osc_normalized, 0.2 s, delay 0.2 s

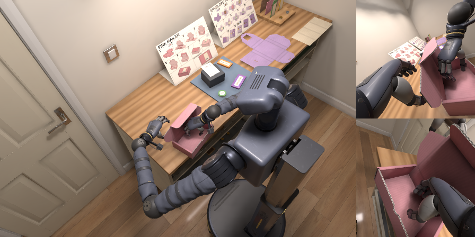R 428 21 878, 1 0 -100, 71 70 1, 48, tips 15 17 124, 21 79 125, 4 82 125, -13 80 122, -28 82 109. L 523 146 975, 6 -52 -85, -40 77 -50, 72, tips 15 -3 124, 21 -90 126, 4 -90 125, -13 -90 122, -28 -92 108. Base. Camera -182 535 2184, 48 -33 -82, -68 -73 -11

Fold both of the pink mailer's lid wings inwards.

[0.005, -0.003, -0.087, 0.000, 0.000, 0.000, -0.04, 0.000, 0.000, 0.000, 0.000, 0.000, 0.000, 0.000, 0.000, 0.000, 0.000, 0.000, 0.000, 0.000, 0.000, 0.000, -0.013, 0.004, 0.005, 0.000, -0.001, 0.024, -0.51, 0.000, 0.000, 0.000, 0.000, 0.000, 0.000, 0.000, 0.000, 0.000, 0.000, 0.000, 0.000, 0.000, 0.000, 0.000, 0.000, 0.000, 0.000]
